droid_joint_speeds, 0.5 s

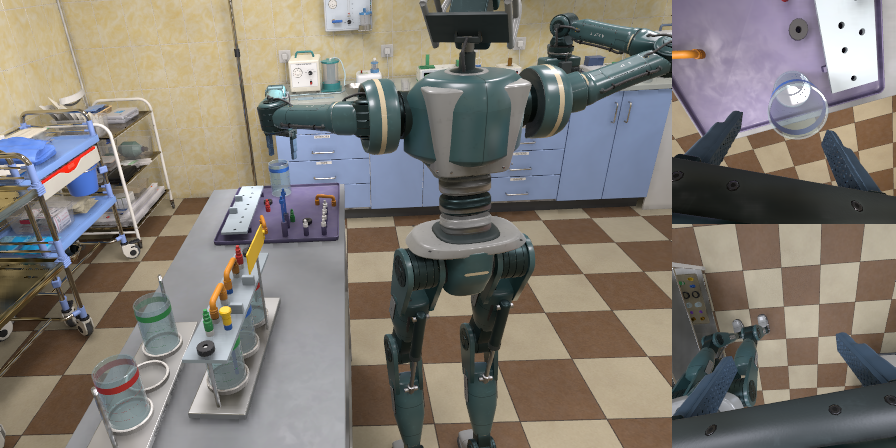R joints 30 109 -7 125 -63 99 -149, 281 -387 339, 0 0 -100, 0 -100 0, 110. L joints 81 51 -81 59 -96 89 -33, 559 442 155, 1 0 -100, 64 77 1, 88. Torso joints 483. Base. Camera -1122 470 731, 88 -11 -46, -15 -99 -5

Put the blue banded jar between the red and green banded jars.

[0.00, 0.00, -0.01, -0.01, 0.00, 0.00, -0.01, 0.00, 0.00, 0.00, 0.00, -0.02, 0.00, 0.00, -0.02, 0.20, 0.000, -0.002, 0.001, 0.005]
